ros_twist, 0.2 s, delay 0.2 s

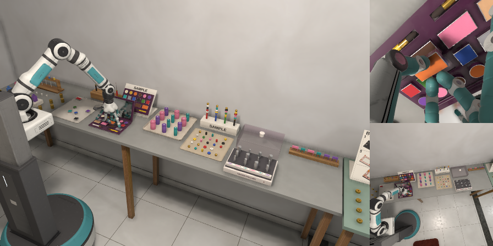R 531 -233 57, 1 1 -100, 100 -6 0, 18, tips 0 -17 146, 100 -32 140, 7 14 145, -10 15 146, -90 -30 145. Base. Camera -910 -1374 1219, 78 32 -55, 40 -92 4

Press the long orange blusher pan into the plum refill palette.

twist: {linear: {x: -0.005, y: -0.082, z: -0.030}, angular: {x: 0.00, y: 0.00, z: 0.07}}
gripper: {position: 0.004}
thumb: {thumb_x: 0.000, thumb_y: 0.000, thumb_z: 0.000}
index: {index_x: 0.000, index_y: 0.000, index_z: 0.000}
middle: {middle_x: 0.000, middle_y: 0.000, middle_z: 0.000}
ring: {ring_x: 0.000, ring_y: 0.000, ring_z: 0.000}
little: {little_x: 0.000, little_y: 0.000, little_z: 0.000}
cmd_vel: {linear: {x: 0.000, y: 0.000}, angular: {z: 0.00}}
